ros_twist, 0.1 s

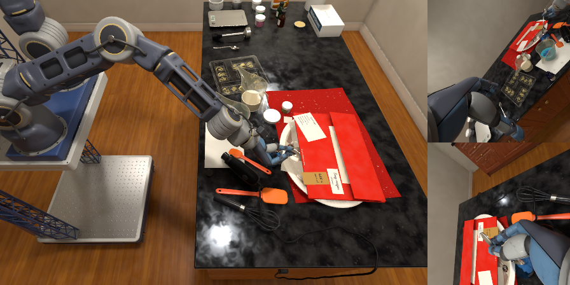R 975 -222 174, 96 25 -15, 4 -61 -79, 0, tips 13 33 104, 20 43 106, 6 44 104, -8 37 47. L 591 276 386, 0 0 -100, -100 0 0, 81, tips 13 10 103, 18 -89 104, 3 -89 105, -11 -90 102. Camera 757 -575 760, 0 55 -84, 100 -1 0

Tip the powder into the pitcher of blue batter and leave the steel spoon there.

right_twist: {linear: {x: 0.004, y: 0.013, z: -0.042}, angular: {x: -0.10, y: -0.07, z: 0.00}}
right_gripper: {position: 0.001}
right_thumb: {thumb_x: 0.000, thumb_y: 0.000, thumb_z: 0.000}
right_index: {index_x: 0.000, index_y: 0.000, index_z: 0.000}
right_middle: {middle_x: 0.000, middle_y: 0.000, middle_z: 0.000}
right_ring: {ring_x: 0.000, ring_y: 0.000, ring_z: 0.000}
left_twist: {linear: {x: 0.000, y: 0.000, z: 0.000}, angular: {x: 0.00, y: 0.00, z: 0.00}}
left_gripper: {position: 0.081}
left_thumb: {thumb_x: 0.000, thumb_y: 0.000, thumb_z: 0.000}
left_index: {index_x: 0.000, index_y: 0.000, index_z: 0.000}
left_middle: {middle_x: 0.000, middle_y: 0.000, middle_z: 0.000}
left_ring: {ring_x: 0.000, ring_y: 0.000, ring_z: 0.000}
